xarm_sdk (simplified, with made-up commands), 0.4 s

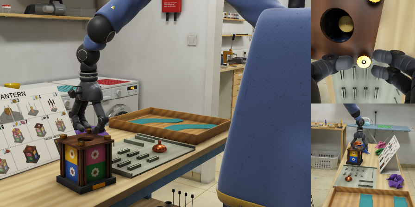R 693 75 157, 0 -1 -100, 100 -8 0, 29, tips 0 -27 158, 15 25 160, -15 25 160. Camera -242 975 506, 58 -79 -19, -80 -59 2
arm.set_servo_cartesian([693.1, 75.1, 157.3, -179.9, 0.3, 85.6])
arm.set_gripper_position(163)
arm.move_thumb(0.0, -26.7, 158.5)
arm.move_index(15.2, 24.9, 160.2)
arm.move_middle(-15.2, 25.2, 160.0)

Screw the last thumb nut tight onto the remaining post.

arm.set_servo_cartesian([692.6, 76.7, 157.7, -179.8, 0.2, 84.9])
arm.set_gripper_position(99)
arm.move_thumb(0.0, -20.7, 158.5)
arm.move_index(15.2, 19.9, 160.2)
arm.move_middle(-15.2, 19.2, 160.0)
